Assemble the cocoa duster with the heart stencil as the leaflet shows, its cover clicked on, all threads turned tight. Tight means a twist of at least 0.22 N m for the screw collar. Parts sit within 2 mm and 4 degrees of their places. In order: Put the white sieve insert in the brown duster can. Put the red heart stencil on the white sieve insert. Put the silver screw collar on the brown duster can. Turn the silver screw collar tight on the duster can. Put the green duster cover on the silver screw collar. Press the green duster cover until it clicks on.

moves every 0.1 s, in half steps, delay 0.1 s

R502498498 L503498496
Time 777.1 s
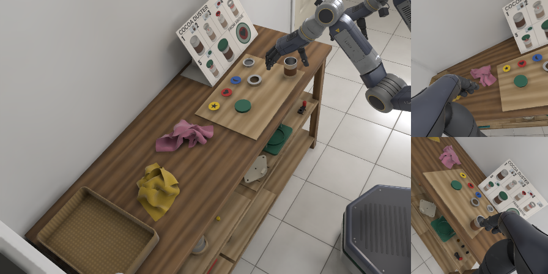C550 R599748556500600500403500523096t515488623i521606624m504606625r487607622l472604602e667756530 L536724503500600500598500478096t515512623i521394624m504394625r487393622l472396602e603726460

B503499498
B512495493
R498500498 B523490486
L493504505 B533485480
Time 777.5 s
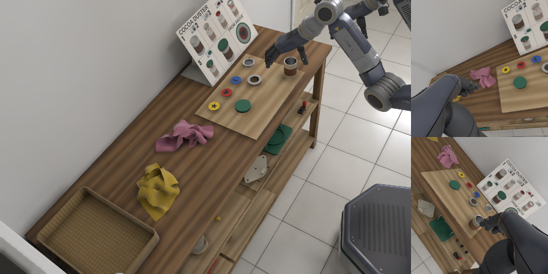C550 R599747558500600500403500524096t515488623i521606624m504606625r487607622l472604602e666756532 L535723506500600500597500476096t515512623i521394624m504394625r487393622l472396602e601726462

B542481475
B548479472
B551478470
B550477469
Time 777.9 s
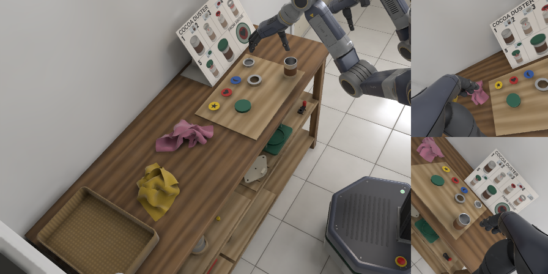C550 R588748579500600500405500533096t515488623i521606624m504606625r487607622l472604602e654756547 L520724534500600500595500468096t515512623i521394624m504394625r487393622l472396602e583726483

B548478470
B543481474
B535484479
B526489484
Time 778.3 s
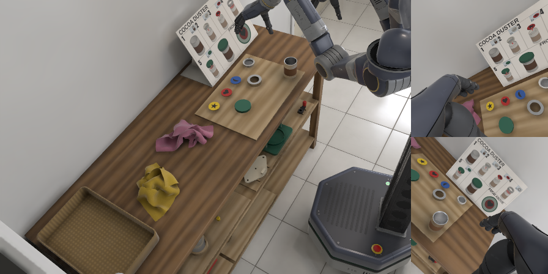C550 R583748597500600500408500540096t515488623i521606624m504606625r487607622l472604602e647756557 L511724556500600499592500461096t515512623i521394624m504394625r487393622l472396602e572726499

B515494490
hold
hold
hold
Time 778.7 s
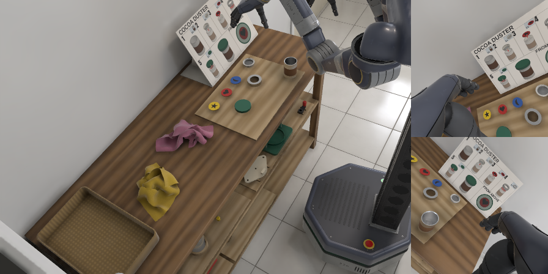C550 R583747601500600500409500542096t515488623i521606624m504606625r487607622l472604602e644756562 L510723562500600500591500459096t515512623i521394624m504394625r487393622l472396602e567726506

hold
hold
hold
hold
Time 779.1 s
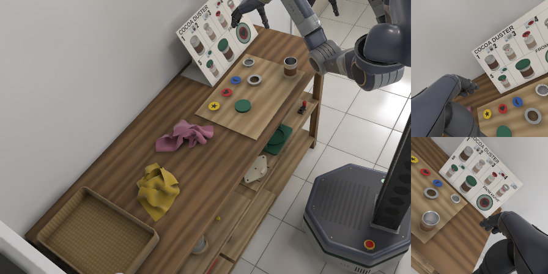C550 R582748602500600500409500542096t515488623i521606624m504606625r487607622l472604602e644756562 L509724563500600500591500459096t515512623i521394624m504394625r487393622l472396602e567726506

hold
hold
hold
hold
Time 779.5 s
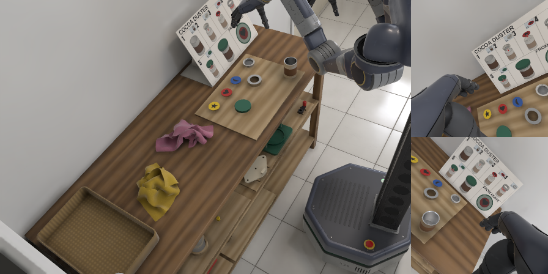C550 R583747601500600500409500542096t515488623i521606624m504606625r487607622l472604602e644756562 L510723562500600500591500459096t515512623i521394624m504394625r487393622l472396602e567726506

Ri501500500r500495501
Rm501500500r500472499l501485506
Ri502500500m502500500r501440477l505454502
Rr502443452l507438477
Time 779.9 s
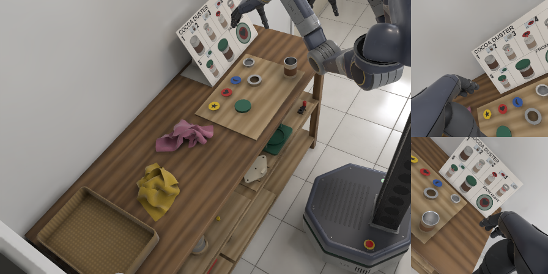C550 R582748601500600500409500542096t515488623i522605624m505606625r486585622l473594607e644756562 L509724562500600500591500459096t515512623i521394624m504394625r487393622l472396602e567726506

Rr506470449l506455454
Rr502494471l504484459
Rr500500489
Rl501500495
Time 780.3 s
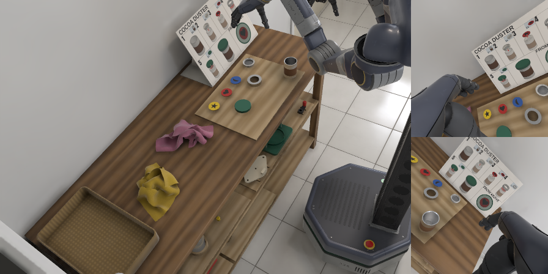C550 R582748601500600500409500542096t515488623i523606624m506606625r491540568l478538562e644756562 L509724562500600500591500459096t515512623i521394624m504394625r487393622l472396602e567726506

R492504499t500506501i500490501m500493500l501501498 L498504487504498499500
R474516499t500512501i500485501m500488500 L496518465511494498500
R453528501t500512501i501487500m500488500 L491532439519490497500
R434538504t500506500i501496500m500490500 L488546421525488495500
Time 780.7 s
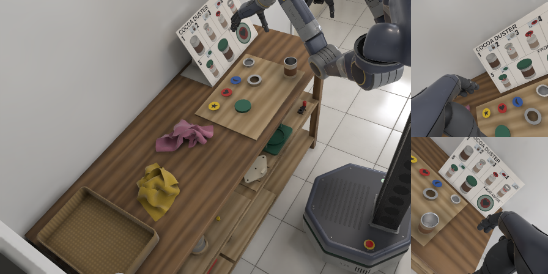C550 R577751602500600500409500542079t515499624i523591625m506595625r490540566l479539560e642756562 L508728556501600508593502462096t515512623i521394624m504394625r487393622l472396602e568733502

R424546504t500505500i500498500m500495500 L486552410530486493500
R418548505i500498500m501500500 L485554406530484493500
R417550507t500507501i500496500m500499500r500500498l500500498 L485556404529484495500
R419550507502498502500t500502500i499500500m500499500r499500500l500499500e484492532 L487558404531484496500
